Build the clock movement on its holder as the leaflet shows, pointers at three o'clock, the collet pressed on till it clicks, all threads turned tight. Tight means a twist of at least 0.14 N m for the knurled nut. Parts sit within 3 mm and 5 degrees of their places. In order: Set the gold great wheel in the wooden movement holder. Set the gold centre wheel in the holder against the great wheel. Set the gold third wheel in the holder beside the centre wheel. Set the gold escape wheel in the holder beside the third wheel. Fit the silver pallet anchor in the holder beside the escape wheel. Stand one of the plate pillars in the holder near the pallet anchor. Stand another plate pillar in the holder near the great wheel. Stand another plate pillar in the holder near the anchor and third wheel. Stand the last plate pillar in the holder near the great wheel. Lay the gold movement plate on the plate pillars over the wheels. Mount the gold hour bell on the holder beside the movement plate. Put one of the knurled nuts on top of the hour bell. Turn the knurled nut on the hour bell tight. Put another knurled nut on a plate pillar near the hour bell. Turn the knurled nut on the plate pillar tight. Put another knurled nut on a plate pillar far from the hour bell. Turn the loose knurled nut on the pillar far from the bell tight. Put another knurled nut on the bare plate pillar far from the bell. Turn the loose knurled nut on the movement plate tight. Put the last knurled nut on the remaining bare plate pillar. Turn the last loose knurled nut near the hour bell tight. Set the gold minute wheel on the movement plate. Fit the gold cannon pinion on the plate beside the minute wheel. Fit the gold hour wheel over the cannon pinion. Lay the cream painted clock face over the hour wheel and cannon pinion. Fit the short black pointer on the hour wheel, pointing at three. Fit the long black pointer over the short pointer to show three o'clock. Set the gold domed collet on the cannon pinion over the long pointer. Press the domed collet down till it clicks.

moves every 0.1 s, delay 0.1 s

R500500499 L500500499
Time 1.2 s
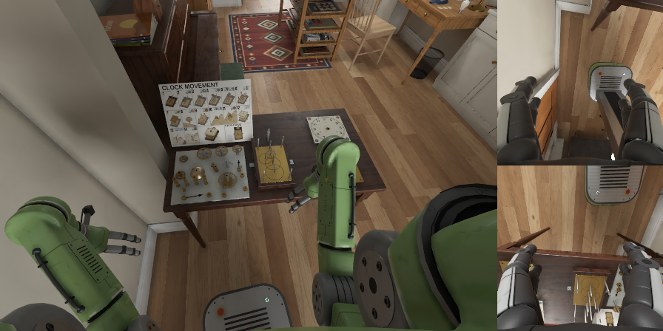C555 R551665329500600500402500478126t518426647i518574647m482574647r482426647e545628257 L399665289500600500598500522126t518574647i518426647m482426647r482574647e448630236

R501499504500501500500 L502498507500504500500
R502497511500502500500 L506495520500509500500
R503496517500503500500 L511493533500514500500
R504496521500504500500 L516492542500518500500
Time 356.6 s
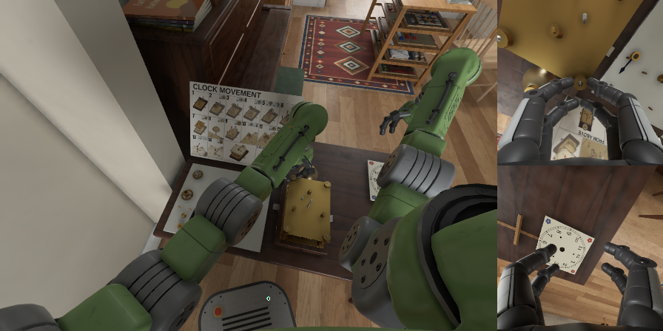C555 R620637370500600500478500598069t518457646i518543647m482543647r482457647e578590307 L536659353500600499402499481016t519516647i518484646m482493644r482507644e489595290

L508500497500559499500t500496499i500505499m500497501r500503501
L508500495501559500500t500497499i500504499m500497501r500504501
L507499493501558500500t499498499i500503499m500497501
L505499492500558500500m500497501r500503501
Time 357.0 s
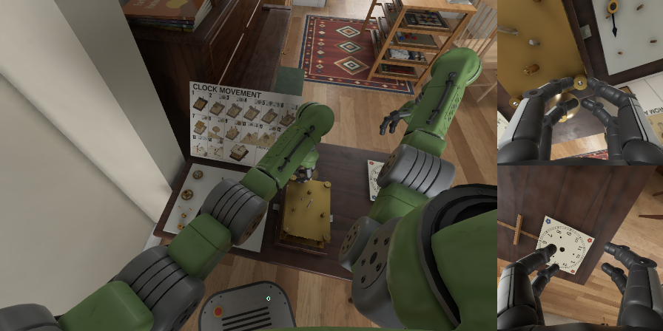C555 R620637370500600500478500598069t518457646i518543647m482543647r482457647e578590307 L540659352500600500423500563017t519516647i518483646m482490645r482510645e492597291

L503500491500559500500i500502499
L502500490500559499500t500496499i500504499m500501500r500499500
L500499489500559499500t500494499i500508498m500504499r500496499
L498499489500559500500t500493498i500510497m500506498r500494498
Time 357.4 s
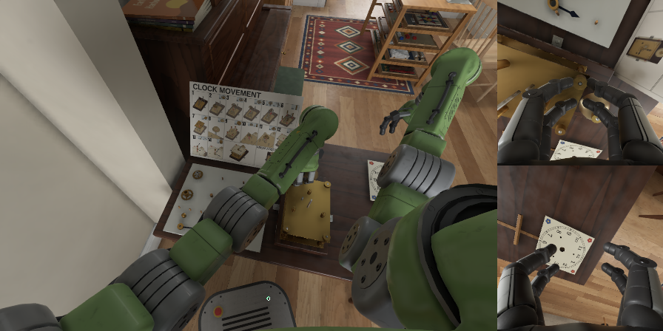C555 R620637370500600500478500598069t518457646i518543647m482543647r482457647e578590307 L541659348500600500499500600017t518516647i518483646m482489645r482512645e492601289

L496500490500558500500t500494498i500508498m500503499r500497499
L494500491500558500500t500496498i500506498m500499500r500501500
L493500492500559500500t500497499i500505499m500497501r500503501
L492500494500555500500i500504499m500496501r500503501
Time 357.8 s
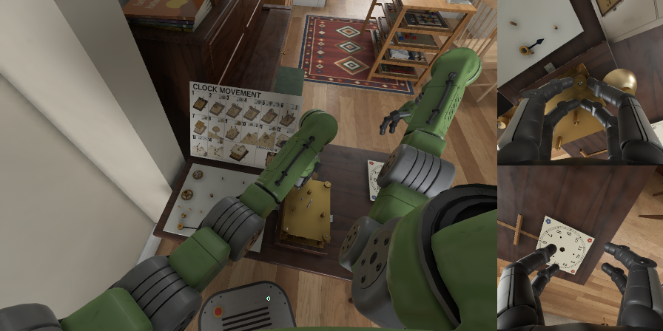C555 R620637370500600500478500598069t518457646i518543647m482543647r482457647e578590307 L540659345500600500576500564017t518516647i518483647m482492644r482509645e491606286

L494499496500534500500t500498499i500503499m500497501r500503501
L497500498500512500500m500497501r500503501
Li500502499
hold
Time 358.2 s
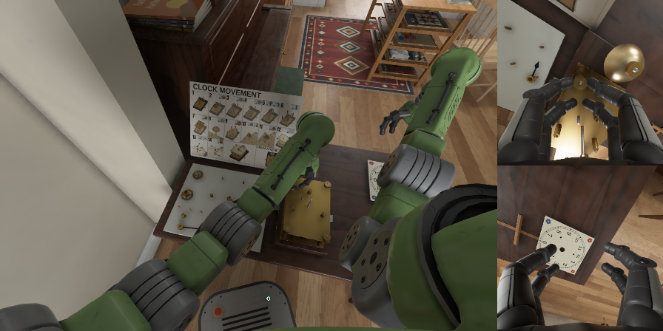C555 R620637370500600500478500598069t518457646i518543647m482543647r482457647e578590307 L538659344500600500596500528018t519516647i518483647m482488645r482512646e489609285

Li500503499m500501500r500499500
L499499499t500499500i500501500m500501500r500499500
L499498499t500501500i500499500m500499500r500500499
Lt500502500r500502500
L499499499500496500500t500502500i500498500m500497500r500503500
L502499500500477500500t500503500i500498500m500497500r500504501
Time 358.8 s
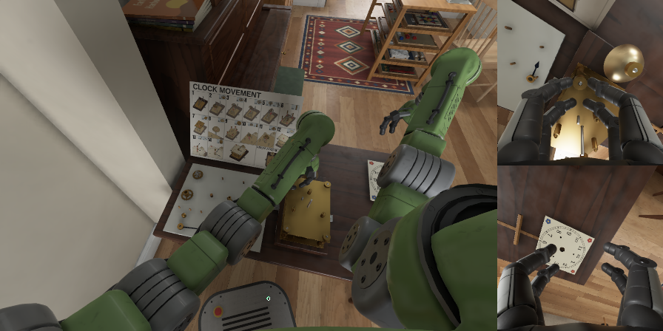C555 R620637370500600500478500598069t518457646i518543647m482543647r482457647e578590307 L538659344500600500596500529021t519518647i518481647m482487646r482513645e489609285

L505499502500456500500t500504500i500496500m500493500r500507500
L506499504500446500500i500498500r500507501
L505498505501444500500m500495501
L503498506501443500500m500497501
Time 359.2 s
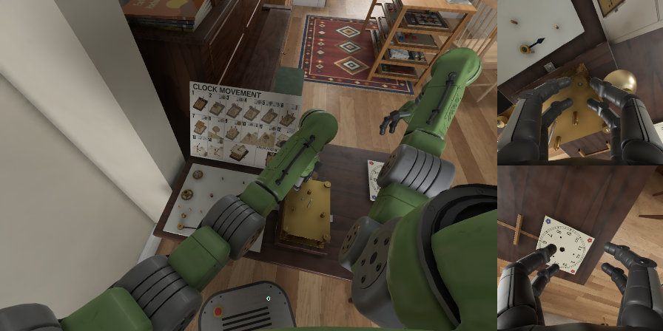C555 R620637370500600500478500598069t518457646i518543647m482543647r482457647e578590307 L540659346500600499559501581028t519522647i518478647m482481646r482520646e491605286

L501499507500443499500
L499499507500444499500r500501500
L498498507501444500500
L496499506500444500500
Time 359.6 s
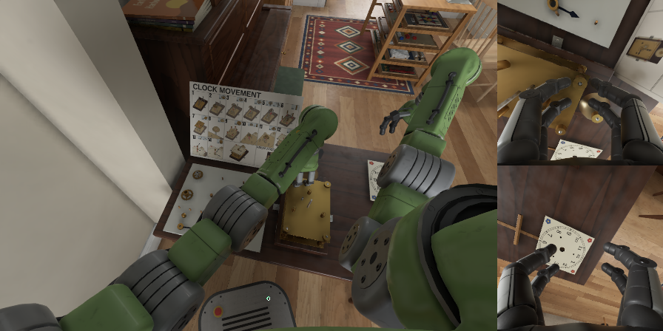C555 R620637370500600500478500598069t518457646i518543647m482543647r482457647e578590307 L541659349500600500479500598028t519522647i518478647m482479647r482521647e492599289

L495499506500443500500e500491506
L493498505500443500500
L491499503500444500500
L491499501500444500500
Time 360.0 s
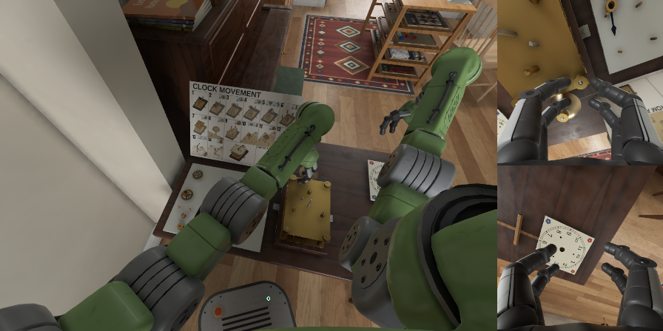C555 R620636370500600500478500598069t518457646i518543647m482543647r482457647e578590307 L539659352500600500413500549028t519522647i518478647m482479647r482522647e491595291

L491499499500444500500e496497500
L491499498500444500500e495503499
L490500496500444500500e495503498
L491499495500443500500e495504497
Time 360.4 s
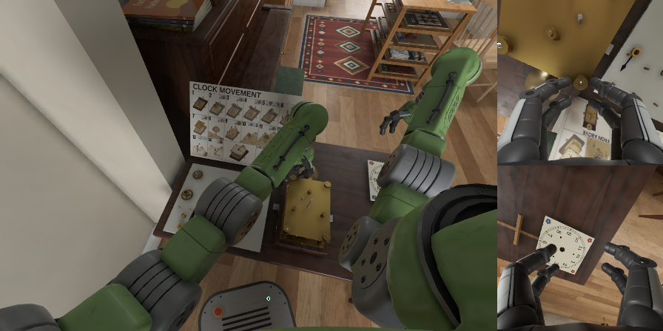C555 R620637370500600500478500598069t518457646i518543647m482543647r482457647e578590307 L535659352500600500405500467028t519522647i518478647m482479647r482522647e489595290

L492499493500443500500
Re501502502 L494500492500444500500e496501495
L495499491500444500500e497505495
L497499490500444500500
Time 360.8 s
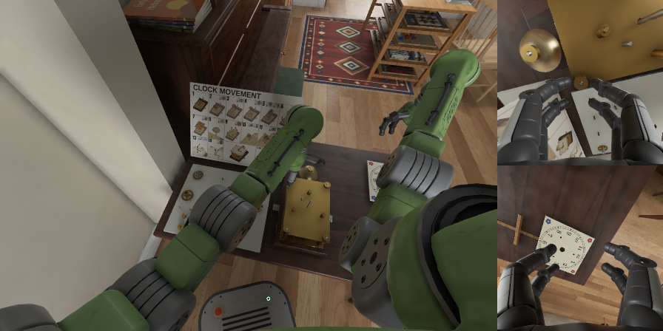C555 R620638370500600500478500598069t518457646i518543647m482543647r482457647e578591307 L533660350500600500462500408028t519522647i518478647m482479647r482522647e487597288

L499499490500443500500e500502495
L501499490500443500500e501501496
L502500490499444500500e502501497
Re501501501 L504498492500444500500e503498498
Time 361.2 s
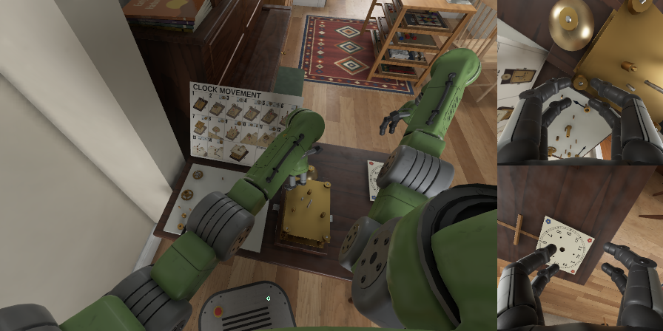C555 R620637370500600500478500598069t518457646i518543647m482543647r482457647e578591307 L533659346500600500544500410028t519522647i518478647m482479647r482522647e486599285

L505500492500447500500e504499499
L503499495500467500500e503499500
L500499498500488500500
L499499499
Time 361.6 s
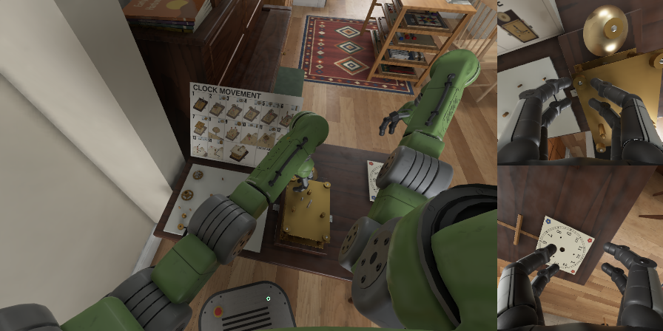C555 R620638370500600500478500598069t518457646i518543647m482543647r482457647e578592307 L535660344500600500587500451028t519522647i518478647m482479647r482522647e486598283

hold
Lt500497500i500503500m500503500r500497500
L499500498t500495500i500505500m500505500r500495500
Lt500495500i500505500m500505500r500495500
L499500499t500499500i500501500m500501500r500499500
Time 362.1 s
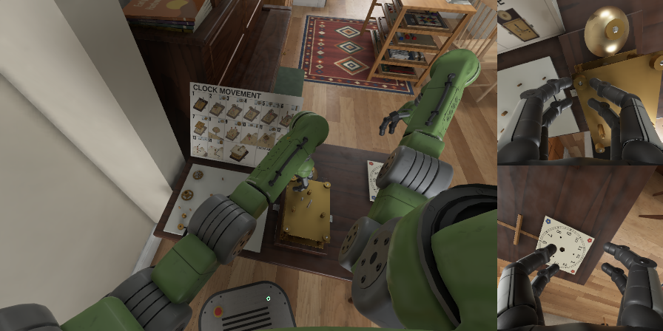C555 R620637370500600500478500598069t518457646i518543647m482543647r482457647e578592307 L535660344500600500588500452023t519519647i518481647m482481647r482520647e486599283

L499500499500504500500t500490496i500515494m500515494r500485494
L496500501500523500500t500478489i500531483m500530484r500469484
L494499503500544500500t500471483i500541473m500538475r500462475
L494498505500554500500t500474486i500538477m500526483r500474483
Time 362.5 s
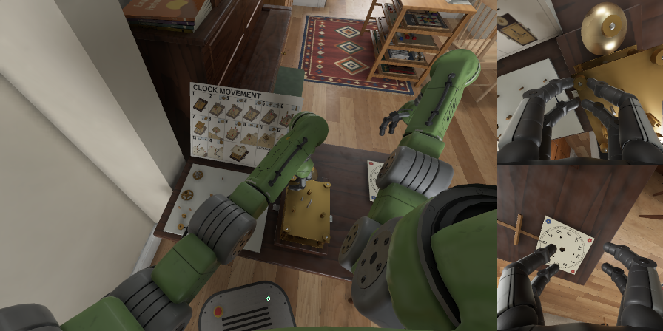C555 R620637370500600500478500598069t518457646i518543647m482543647r482457647e578592307 L534660345500600500580500440015t519515646i518484646m482495642r482506642e486599284

L495498507500557500500t500475488i500536480m500524486r500476486
Re501499501 L497498507500557499500t500476488i500535481m500523487r500477487e502507508
L499498507500556499500t500477489i500534482m500522488r500478488
L501498507500556500500t500479490i500532484m500520489r500480489
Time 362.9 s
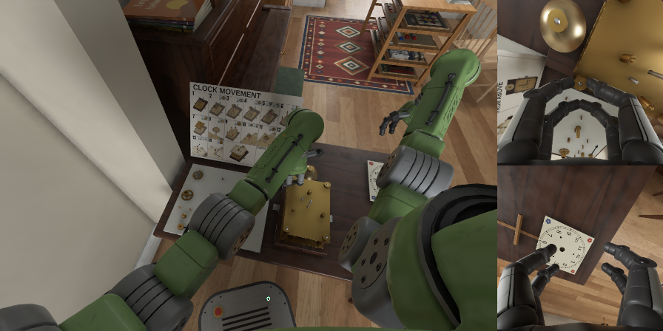C555 R620637370500600500478500598069t518457646i518543647m482543647r482457647e578591307 L532660348500600500509500400014t519515645i518485646m482495642r482505642e486601286

L503498507501556500500t500481491i500529485m500517490r500483490
L504499506501556499500t499482492i500526487m500515492r500485492
L505499504500557499500t499484493i500524489m500512494r500488494
L506499503500557500500t500485494i500522490m500511495r500489495
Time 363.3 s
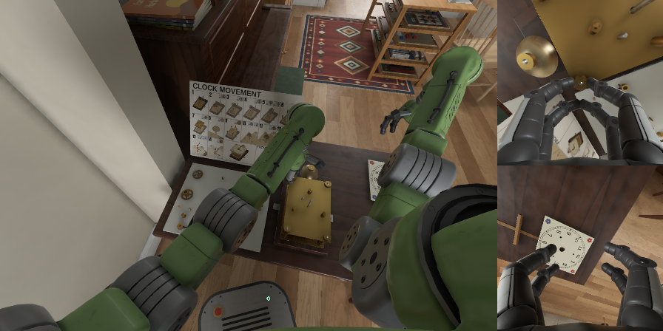C555 R620636370500600500478500598069t518457646i518543647m482543647r482457647e578590307 L534659351500600500432500427014t519515646i518485646m482495642r482505642e488602289

L507499502500557500500t500486494i500521491m500509495r500491495
L507499499500556500500t500487495i500519492m500508496r500492496
L507499498501556500500t500488495i500517493m500507497r500493497
L507499496501557500500m500506497r500494497
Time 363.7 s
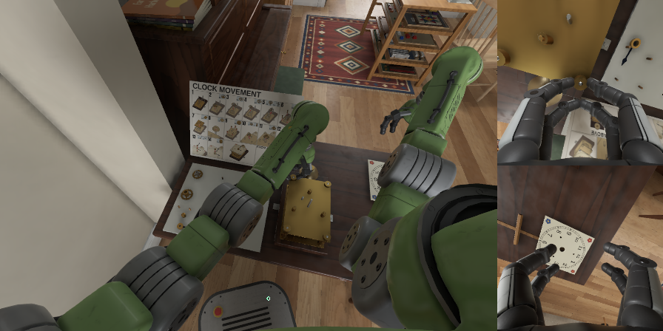C555 R620636370500600500478500598069t518457646i518543647m482543647r482457647e578590307 L537659353500600499400500502015t518516646i518485646m482494643r482506643e490601291

L507499494500557500500t500489496i500516494m500505498r500495498
L505499493500556500500t500490496
L504499492500556499500i500515494m500505498r500495498
L502499491500556500500i500514494m500504498r500496498
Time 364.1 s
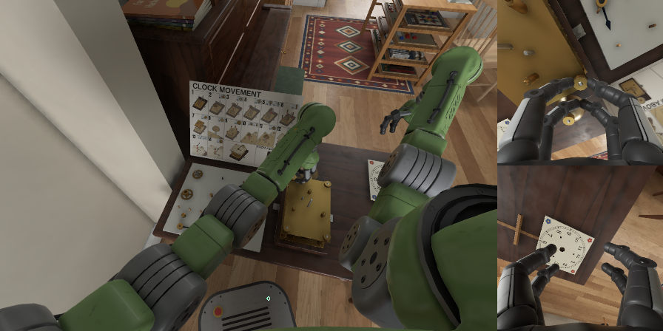C555 R620636370500600500478500598069t518457646i518543647m482543647r482457647e578590307 L540659351500600500435500576016t518516646i518484646m482494643r482506643e492602290

L501499490500557500500t500491497i500514495m500503499
L499499490500557500500i500513495r500497499
L497499490500556500500
L495499491500556500500t500492497m500502499r500498499
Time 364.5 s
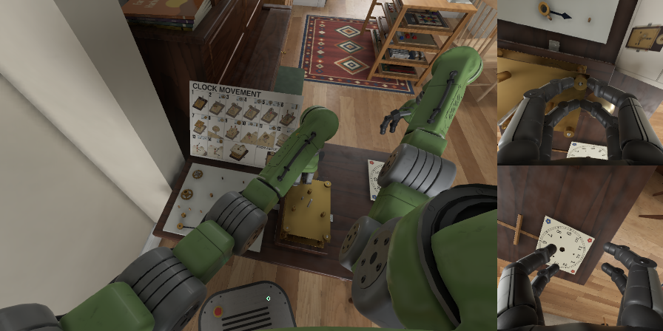C555 R620636370500600500478500598069t518457646i518543647m482543647r482457647e578590307 L541659348500600500514500599016t519516646i518484646m482494643r482506643e492606288

L494499492500556500500t500493497i500511496m500501499r500499499
L493499493500556500500i500510497m500499500r500501500
L492499494500553500500t500494498i500509497
L494499496500533500500t500492497i500512495m500502499r500498499
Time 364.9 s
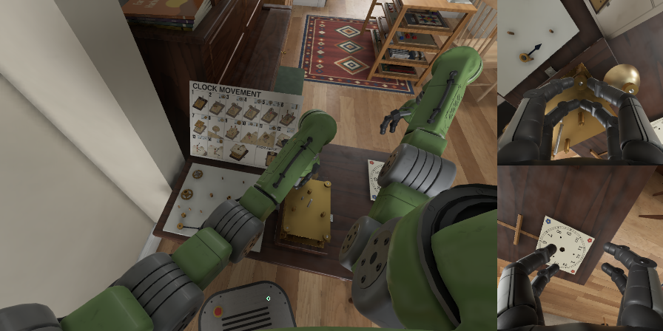C555 R620636370500600500478500598069t518457646i518543647m482543647r482457647e578590307 L539659345500600500583500555016t519516646i518484647m482493643r482507643e490611286

L498499498500512500500t500491496i500514494m500505498r500495498
L499499499t500490496
hold
Lt500492498i500511496
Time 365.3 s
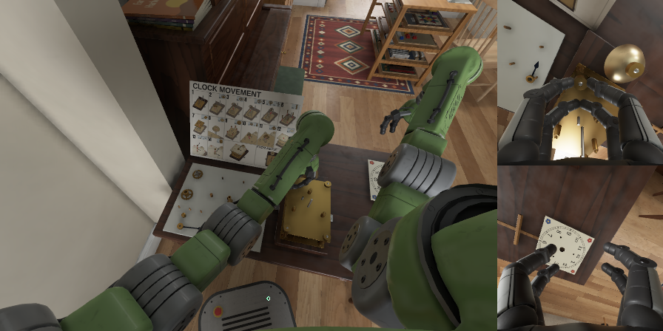C555 R620636370500600500478500598069t518457646i518543647m482543647r482457647e578590307 L538659344500600500596500528016t519516646i518484646m482494643r482507643e490612285

L499498499t500497499i500504499m500501500r500499500
L499497499t500501500i500499500m500499500r500501500
Li500499500m500499500r500501500
L500498499500496500500t500502500i500498500m500498500r500502500
L503499500500477500500t500502500i500498500m500497500r500503500
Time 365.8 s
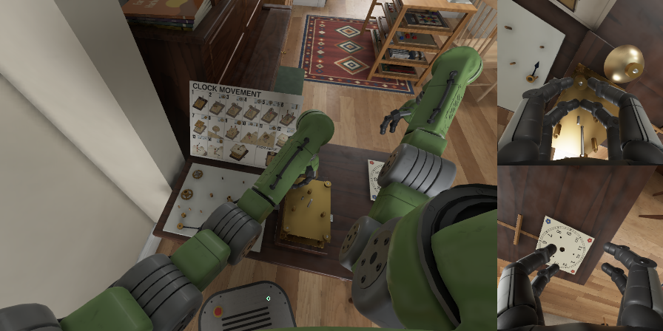C555 R620636370500600500478500598069t518457646i518543647m482543647r482457647e578590307 L538658344500600500596500529020t519518647i518482647m482492643r482508643e490612285

L505499502500456500500t500504500i500496500m500493501r500507501
L505499504500445500500t500503500m500490502r500510502
L505499505500443500500m500491503r500509503
L503499506500444500500m500493502r500507502
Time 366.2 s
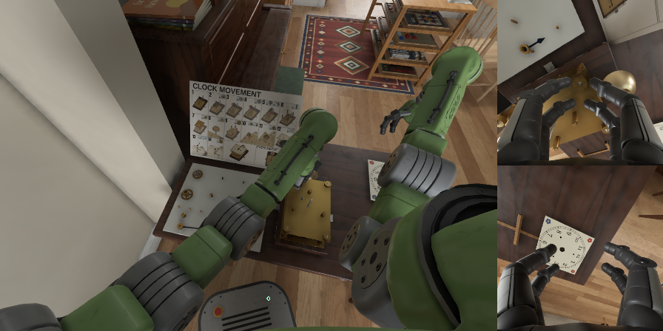C555 R620636370500600500478500598069t518457646i518543647m482543647r482457647e578590307 L540658346500600499558501581027t519521647i518479647m482484645r482516645e491608287

L501498506501444500500m500496501
L499498507501444500500m500497501
L498499507500443500500r500502501
L496499506500443500500
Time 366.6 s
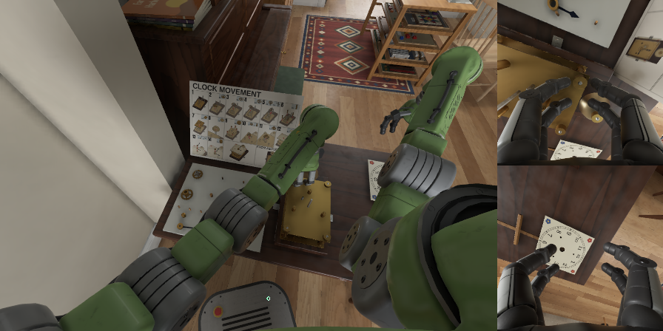C555 R620636370500600500478500598069t518457646i518543647m482543647r482457647e578590307 L541658349500600500478500598028t519522647i518478647m482479646r482521646e492603289

L494499505500444500500r500501500
L493499505501444500500
L492499503501444500500
L491499501500444500500
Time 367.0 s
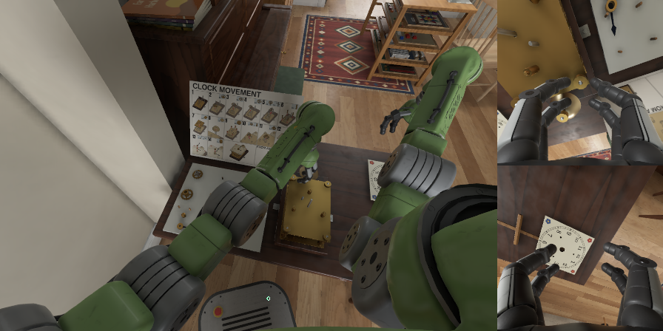C555 R620636370500600500478500598069t518457646i518543647m482543647r482457647e578590307 L539658352500600500412500548028t519522647i518478647m482478647r482522646e492599291

L490499500500443500500
L490499498500444500500
L491499496500444500500
L492499494500443500500
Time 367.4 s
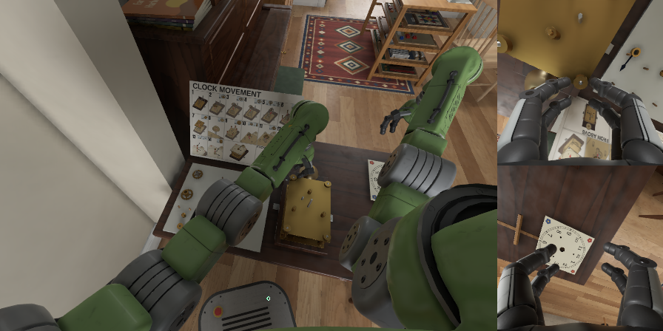C555 R620636370500600500478500598069t518457646i518543647m482543647r482457647e578590307 L535658352500600500406500467028t519522647i518478647m482478647r482522646e489596290

L492499493500443500500
L493499492500444500500
L495499491500444500500
L497499490500444500500
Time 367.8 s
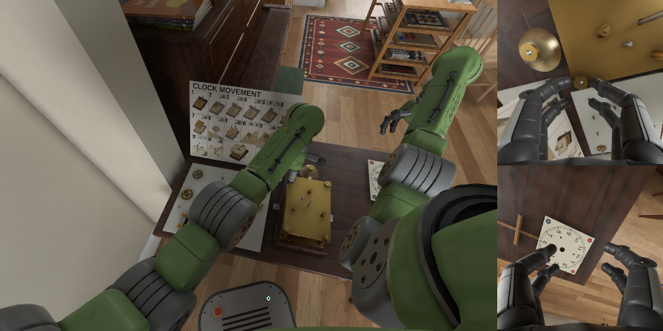C555 R620636370500600500478500598069t518457646i518543647m482543647r482457647e578590307 L533658350500600500463500407028t519522647i518478647m482478647r482522646e487594288

L499499490500444500500
L501499490500444500500
L503499490500443500500
L504499491500443500500
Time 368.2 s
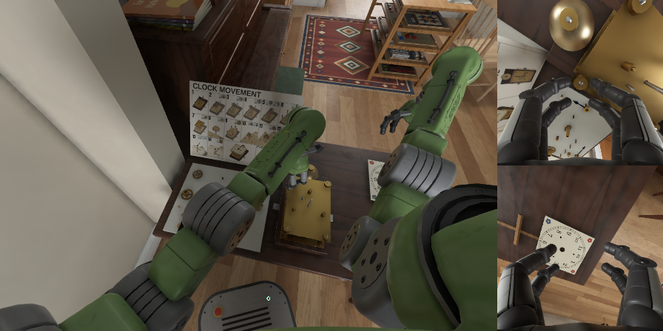C555 R620636370500600500478500598069t518457646i518543647m482543647r482457647e578590307 L533658346500600500545500411028t519522647i518478647m482478647r482522646e486590285

L505499493500448500500
L502500495500468500500
L500499498500488500500
hold
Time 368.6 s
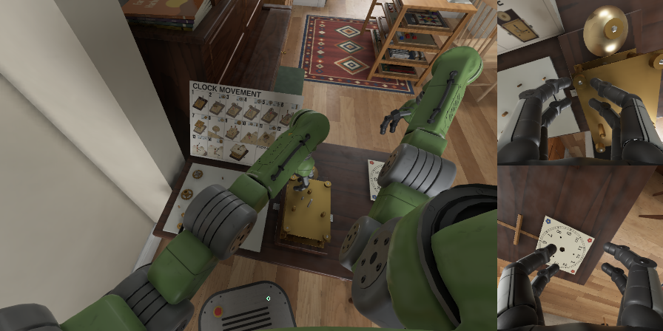C555 R620636370500600500478500598069t518457646i518543647m482543647r482457647e578590307 L535658344500600500588500452028t519522647i518478647m482478647r482522646e486590284

hold
L499501498t500497500i500503500m500503500r500498500
L499501498t500495500i500505500m500505500r500495500
Lt500495500i500505500m500506500
